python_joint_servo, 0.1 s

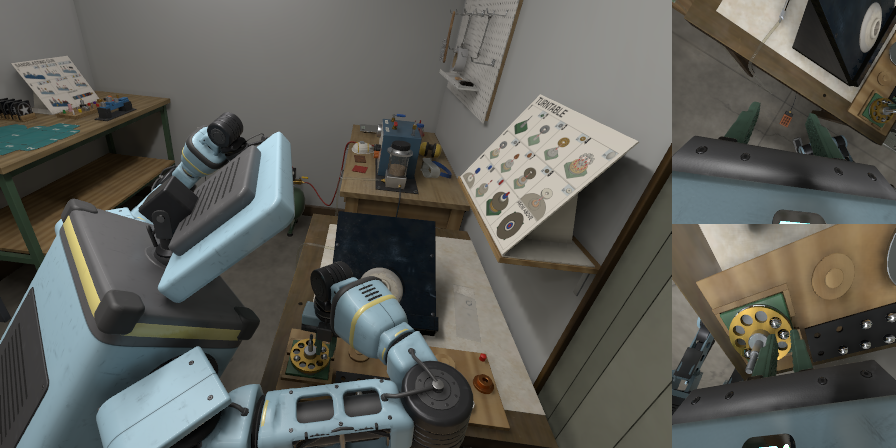R joints 135 40 -93 126 98 -88 44, 413 -142 67, -1 0 -100, 65 -76 0, 19. L joints 122 52 -38 115 93 -115 35, 484 272 280, 38 -19 -91, -42 -91 1, 65. Torso joints 262. Base. Camera 26 -569 756, 58 64 -51, 77 -63 8
right.servo_j([2.364, 0.706, -1.631, 2.193, 1.709, -1.538, 0.775])
right.gripper.move(0.019)
left.servo_j([2.122, 0.901, -0.663, 2.004, 1.624, -2.005, 0.609])
left.gripper.move(0.065)
torso.move(0.262)
base.move(0.000, 0.000, 0.000)

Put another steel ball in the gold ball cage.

right.servo_j([2.404, 0.733, -1.588, 2.183, 1.774, -1.583, 0.743])
right.gripper.move(0.023)
left.servo_j([2.122, 0.901, -0.663, 2.003, 1.623, -2.005, 0.609])
